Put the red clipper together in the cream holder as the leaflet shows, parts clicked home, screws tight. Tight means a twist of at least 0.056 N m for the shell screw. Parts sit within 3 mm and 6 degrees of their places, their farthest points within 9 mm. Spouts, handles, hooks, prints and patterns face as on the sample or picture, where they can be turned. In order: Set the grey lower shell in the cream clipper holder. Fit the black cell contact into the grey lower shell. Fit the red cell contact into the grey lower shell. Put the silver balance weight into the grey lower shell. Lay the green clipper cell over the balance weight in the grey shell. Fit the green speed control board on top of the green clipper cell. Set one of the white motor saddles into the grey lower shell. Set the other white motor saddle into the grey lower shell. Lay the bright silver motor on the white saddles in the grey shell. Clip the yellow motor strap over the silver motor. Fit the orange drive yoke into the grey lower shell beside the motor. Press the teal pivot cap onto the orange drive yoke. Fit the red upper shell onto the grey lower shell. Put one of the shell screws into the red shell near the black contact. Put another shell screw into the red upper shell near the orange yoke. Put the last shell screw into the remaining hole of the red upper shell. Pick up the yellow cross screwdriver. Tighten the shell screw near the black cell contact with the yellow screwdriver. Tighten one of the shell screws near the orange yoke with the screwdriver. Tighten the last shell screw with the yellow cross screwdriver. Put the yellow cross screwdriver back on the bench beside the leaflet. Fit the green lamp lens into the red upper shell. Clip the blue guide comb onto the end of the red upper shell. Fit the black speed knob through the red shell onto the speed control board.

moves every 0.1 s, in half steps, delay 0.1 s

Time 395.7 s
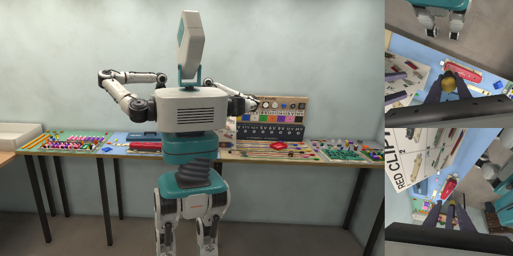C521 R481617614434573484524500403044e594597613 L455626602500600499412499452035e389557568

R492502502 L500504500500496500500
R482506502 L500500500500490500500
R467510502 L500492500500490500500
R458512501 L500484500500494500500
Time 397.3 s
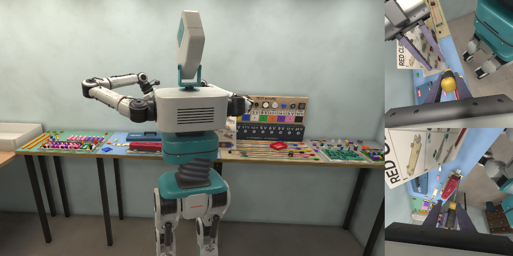C521 R471620615434573484524500403044e586598616 L458619608552586503490510401035e372567551

L503510514491460474500
L499516512494474484500
L499522509496488492500
L501524503
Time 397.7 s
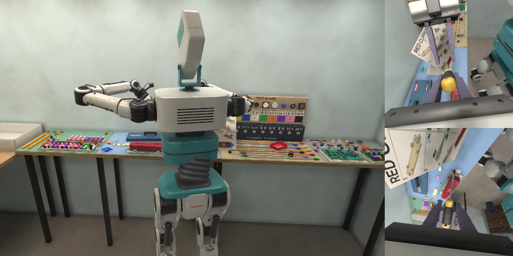C521 R471620615434573484524500403044e586598616 L459622611565574517523501403035e368574542

L500516500500500500500
L500506500
hold
hold
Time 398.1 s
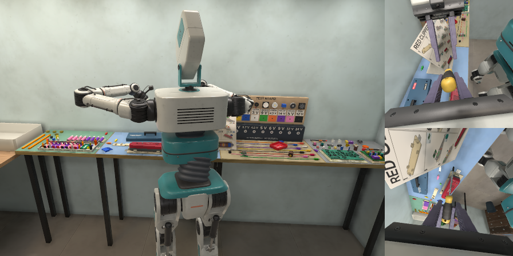C521 R471620614434573484524500403044e586598616 L459625612565574517525500403035e367575542

hold
R488512497501500496500
R477524494503500492500
R469534492
R466540489e472512506
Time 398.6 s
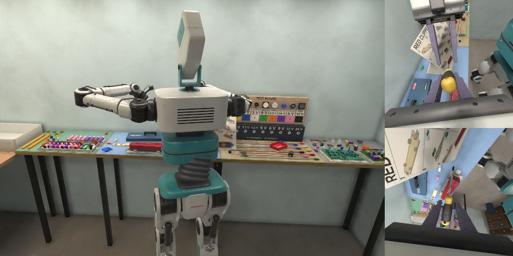C521 R470622614435575484524500403044e582598618 L459625612565574517525500403035e367575542

R469538492500500500500e478510504
R476528496 Le499492497
R488516497
hold
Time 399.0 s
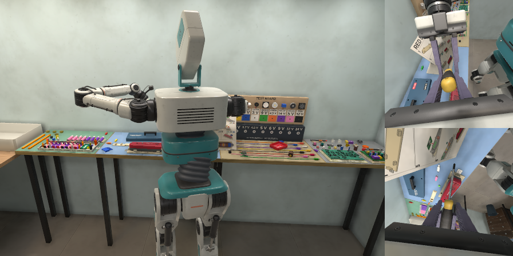C521 R462631612437576484524500403044e577601619 L459625612565574517525500403035e367574542

R500500500
R500500500500500500460
R500500500500500500460
R500500500500500500460
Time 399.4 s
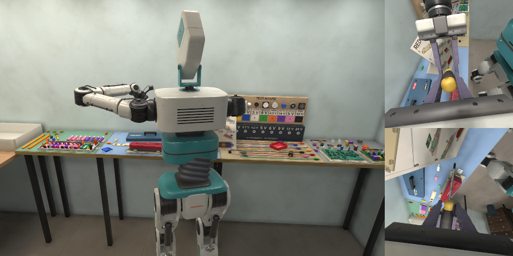C521 R462631612436576484524500403044e577601619 L459625612565574517525500403035e368574542

R500500500500500500468
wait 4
L500500500501500498513
hold
hold
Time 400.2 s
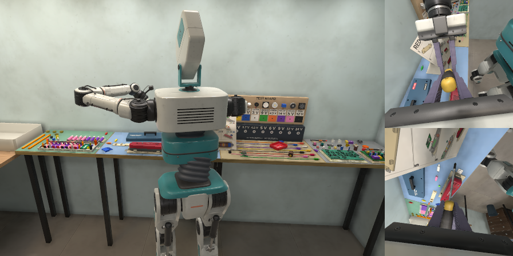C521 R462632612437576484524500403029e577601619 L459625611566574516525500403035e367574542

hold
hold
hold
L494494498
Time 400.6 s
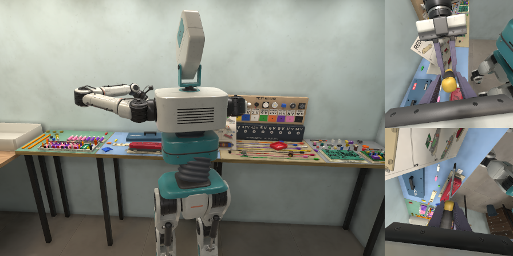C521 R462632612437576484524500403029e577601619 L459625612566573517525500403048e367574542

L484484494
L469466492
L453448488
L444448487498496503478
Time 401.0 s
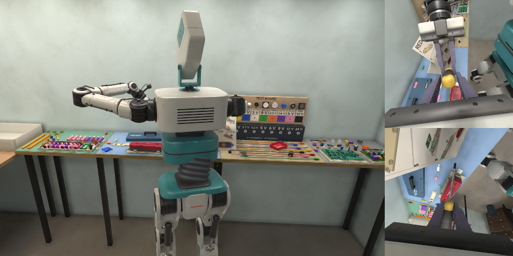C521 R462632612436576484524500403029e577601619 L456623611566573517525500403048e366574539

L445466492494488508500
R504500501502498494500 L452512507484474516500
R512506503506498484500 L462568525473454526500e509478523
R524514507508494469500 L466604533468440534500
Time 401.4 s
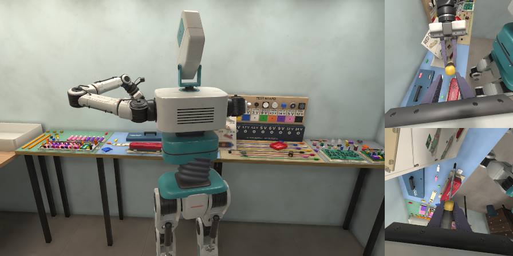C521 R462632612438577484525500403029e576600619 L444616609559578519535497406032e365572533

R539522509514490450500 L466612533466436537500
R550526512521488437500 L464612532466436537500
R555524515523488433500 L466612530467436535500
R548516515518490445500 L470602523468440534500e557490598
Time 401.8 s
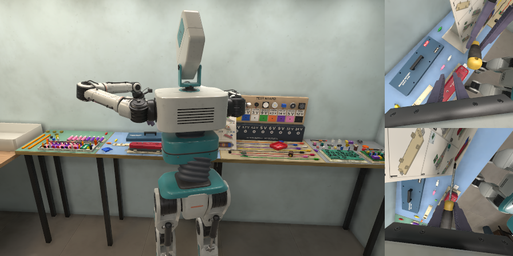C521 R470636614469595490532501405029e564589623 L436639617527595516575490435026e371568547

R532510509513494463500 L476586518473448530500e559496588
R519506503509496479500 L482568512483462522500
L491554506492482512500
R500498500 L495544504498494503500
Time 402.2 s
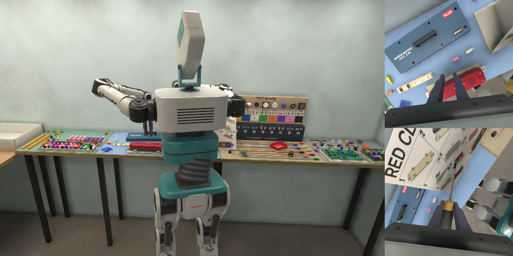C521 R477639616499600499537500407029e552582623 L431657621503600503594498467026e382568566

L499542502
L500538500
L502532501
L500522500
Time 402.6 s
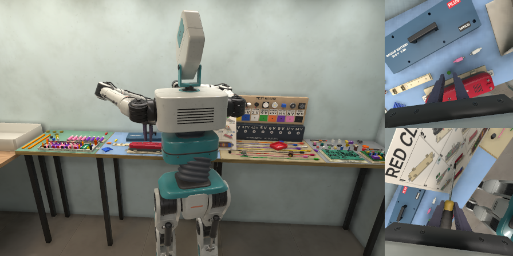C521 R478639616500600501537500407029e552582623 L430669621500600500596500472026e384573569

L499510502
hold
hold
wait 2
L501512498
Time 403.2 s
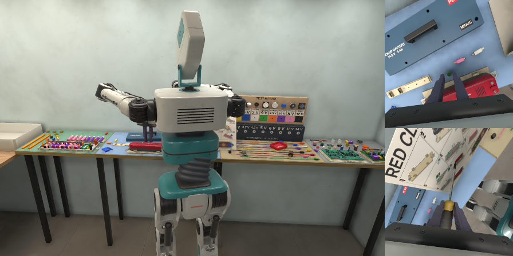C521 R478639616500600500537500407029e552582623 L430672622500600501596500472026e384574569

L503524499e506504506
L501528498498502499500
L500522500
L501514498500500500500
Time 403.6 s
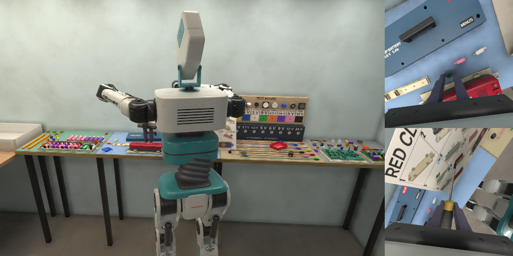C521 R478639616500600500537500407029e552582623 L430676621500600500596500471026e385576570

hold
hold
L500500500500500500474
hold
hold
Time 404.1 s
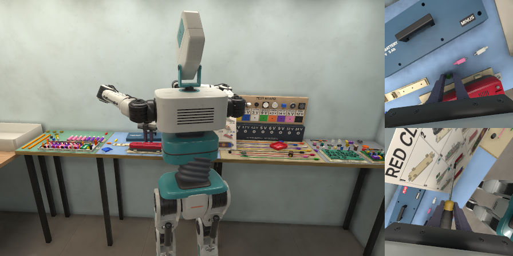C521 R478639616500600500537500407029e552582623 L430678621500600500596500471026e385577571

hold
hold
hold
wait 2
R512510493498508499500 L500490500
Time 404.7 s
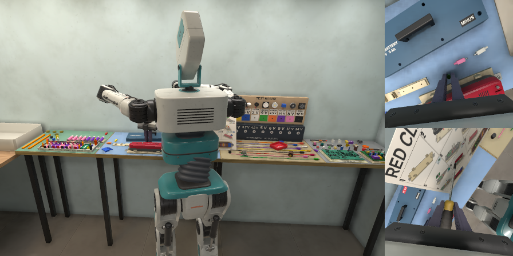C521 R478639616500600500537500407029e552582623 L430678621500600500596500471012e385577571

R529524486498516499500 L500476500
R552544472500528500500 L500458500
R570560463500538500500 L500444500
R577568460500542500500 L500438500
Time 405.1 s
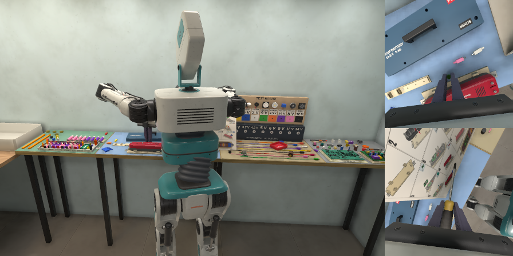C521 R484645613500600500525500403029e558585623 L430672621500600500596500471012e384574570

R573566462498540499500 L500438500e498468492
R550558471498530499500 L500452500e498472492
R528548483498518499500 L500470500
R514544493 L498488499
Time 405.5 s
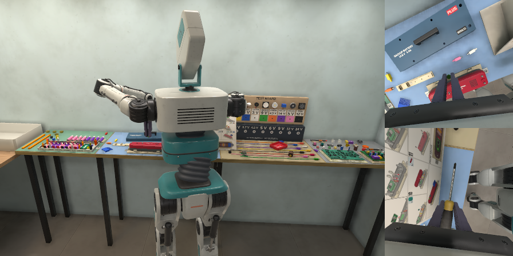C521 R500661605500600500495500400029e572593621 L430659621500600500596500471012e383568567

R507542497
R503544499 L500500500
R502542501
R500538500
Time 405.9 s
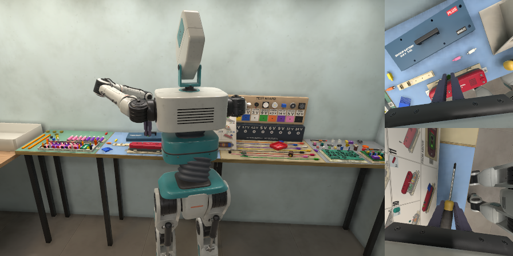C521 R501670604500600499494499400029e574598620 L430658621500600500596500471012e383567567

R500532500
R500526500
R500518500
R500508500
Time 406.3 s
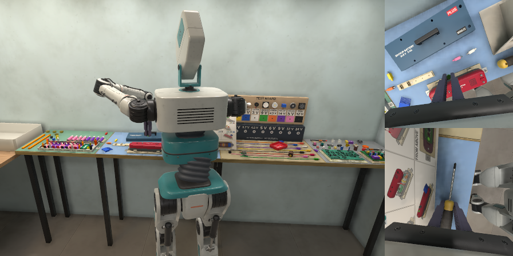C521 R501677604500600499494499400029e574602619 L430658621500600500596500471012e383567567

R500502500
R500500500502500501500
hold
hold
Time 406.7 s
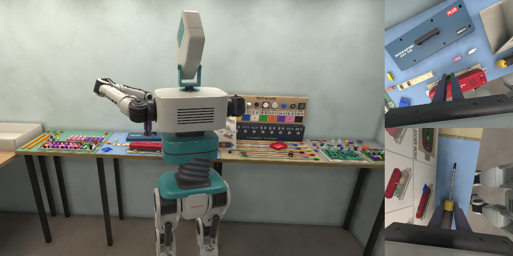C521 R501678604501600500494500400029e574603619 L430658621500600500596500471012e383567567

R500500500499500502513
hold
hold
hold
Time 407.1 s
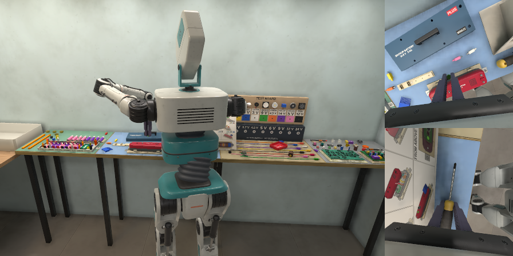C521 R501678604501600499494500400029e574603619 L430658621500600500596500471012e383567567

hold
hold
R500498500 L498500499
R500488500 L491500492500496500500
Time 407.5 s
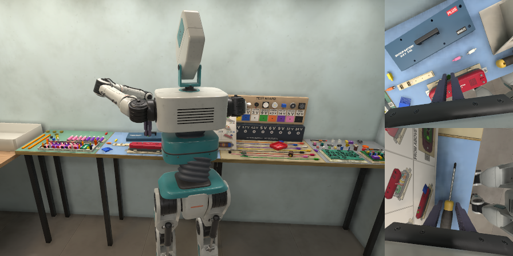C521 R501678604500600499494499400042e574603619 L430658621500600500596500471012e383567567

R499476502 L480500479500490500500
R498464499 L462500463500482500500
R498452499 L447500446500474500500
R500442500 L443500441500472500500
